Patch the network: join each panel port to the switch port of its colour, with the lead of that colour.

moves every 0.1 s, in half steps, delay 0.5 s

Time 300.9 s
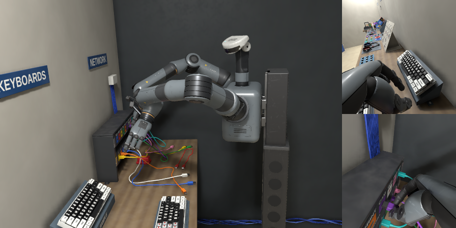C514 R448612658456589504512501599000t522536625i525560625m506544575r487540567e532533676 L454608556455589504508500600009t525472624i525436625m506457575r487460567e525540511

hold
hold
R496502499499506494500
R494502501498510489500
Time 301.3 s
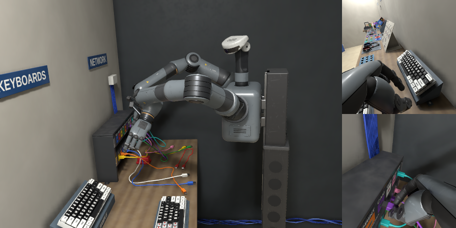C514 R450613658455589504511501599000t524536625i525561625m506544575r487540567e533531676 L454609556455589504508500600009t525472624i525436625m506457575r487460567e525540511

R492502499498512489500
R494502499497510491500
R494500499499506494500
R492498501
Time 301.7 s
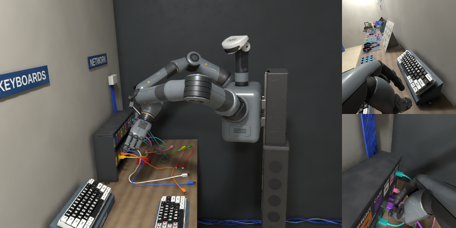C514 R451612658455589504511501599000t524536625i525561625m506544575r487540567e533531677 L454608556455589504508500600009t525472624i525436625m506457575r487460567e525540511

R492500501
R491498503
R489496502
R489496502
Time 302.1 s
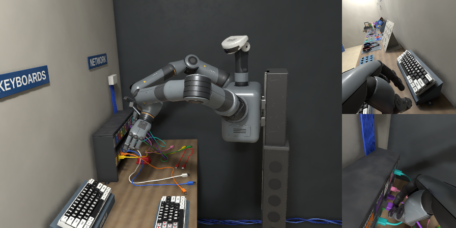C514 R450613658461592506519501598000t524536625i525561625m506544575r487540567e530535675 L454609556455589504508500600009t525472624i525436625m506457575r487460567e525540511

hold
hold
hold
R490500500
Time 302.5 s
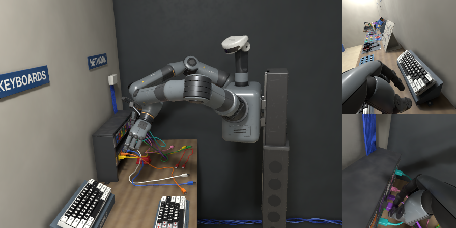C514 R448613658464593506520501598000t523536625i525561625m506544575r487540567e529536674 L454609556455589504508500600009t525472624i525436625m506457575r487460567e525540511

R487500502
R487500502
hold
hold
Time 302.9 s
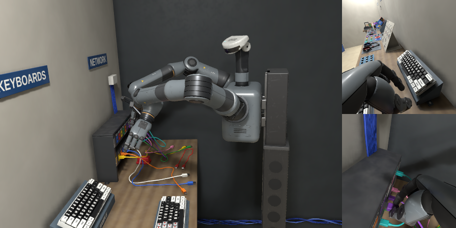C514 R447612658463593506520501598000t522536625i525561625m506544575r487540567e529537674 L454608556455589504508500600009t525472624i525436625m506457575r487460567e525540511

R494502501t501495500i499488496
Rt506484499i500505500
Rt510484498i501508500
Rt510482497i501510501
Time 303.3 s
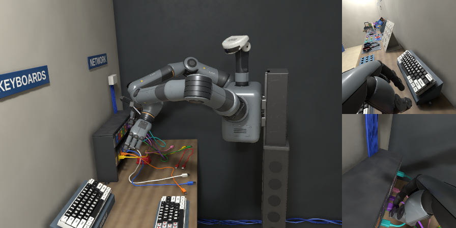C514 R446612658464593506521501598000t522537625i525561625m506544575r487540567e529538673 L454608556455589504508500600009t525472624i525436625m506457575r487460567e525540511

Rt500498500i500504501
Rt495507501i500498500
Rt491515502i499496500
Rt496509500
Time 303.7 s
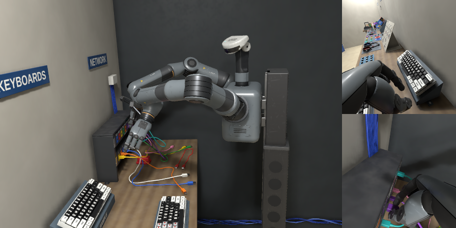C514 R446612659463593506521501598003t522533625i525560624m506544575r487540567e529538673 L454608556455589504508500600009t525472624i525436625m506457575r487460567e525540511

Rt500503500
Rt502499499
Rt501498500
hold
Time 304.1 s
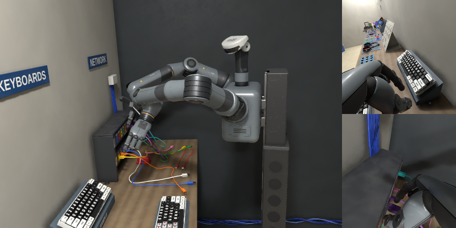C514 R445612658463593506520501598021t529519623i525568625m506544575r487540567e529538673 L454609556455589504508500600009t525472624i525436625m506457575r487460567e525540511

R502500500
R508502501501496504500
R514504501503492509500
R518504499503490509500
R520502500503490509500
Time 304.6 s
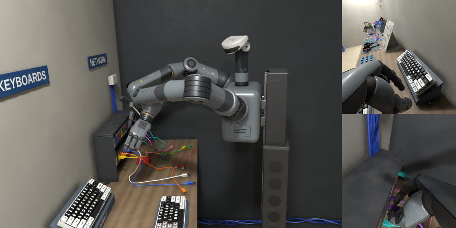C514 R445612658463593506520501598009t525529624i525565625m506544575r487540567e529538673 L454609556455589504508500600009t525472624i525436625m506457575r487460567e525540511

R520504500503490509500
R516504499503492507500
R511504498503496505500
hold
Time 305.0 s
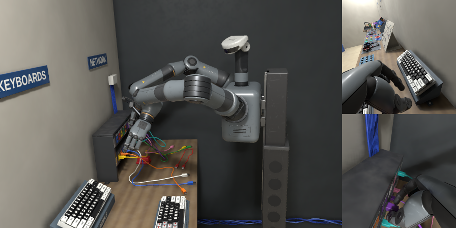C514 R447613658459591506516501599010t525528624i525565625m506544575r487540567e530536674 L454609556455589504508500600009t525472624i525436625m506457575r487460567e525540511

R502500500500500500500
hold
Rt500507500i499494500
R500500500t500511499i499487497
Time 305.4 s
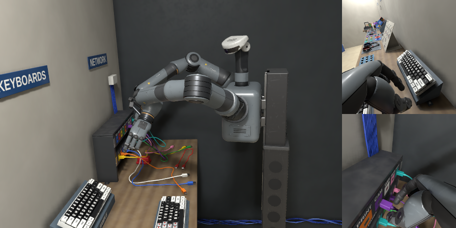C514 R451614658454589505510500599010t525528624i525565625m506544575r487540567e533531676 L454609556455589504508500600009t525472624i525436625m506457575r487460567e525540511

Ri499487497
hold
Rt500506499i499491497
Rt501510498i499487494
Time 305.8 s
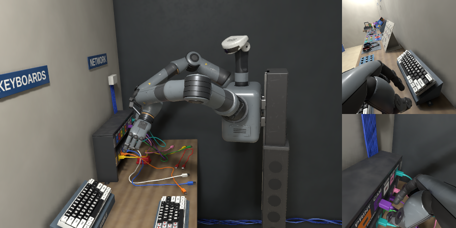C514 R451614658453588505510499600010t525528624i525565625m506544575r487540567e533531676 L454609556455589504508500600009t525472624i525436625m506457575r487460567e525540511

Rt502513497i499485493
Rt502516495i499484492
Rt503519494i499483492
Rt503521492
